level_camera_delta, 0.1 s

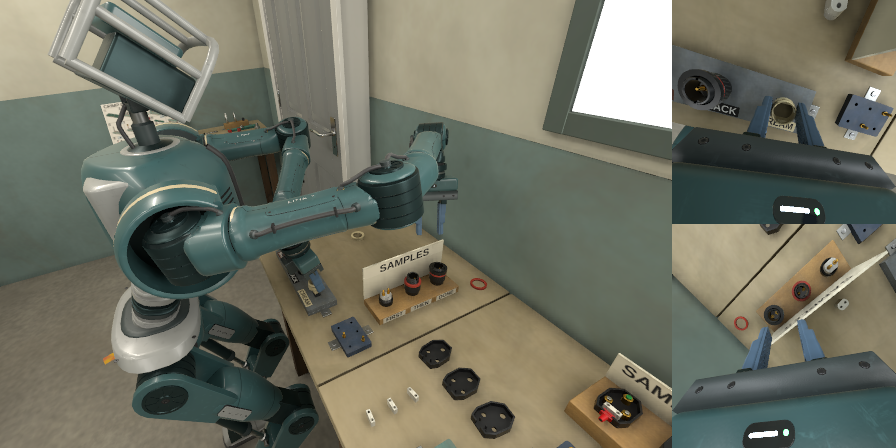R 188 426 638, -1 97 -26, -100 1 6, 38. L -92 542 607, 23 96 14, 50 0 -87, 33. Base. Camera 598, -4 53 85, 100 8 0

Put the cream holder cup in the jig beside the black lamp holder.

R500500500 L499503500500502500489 B500500500
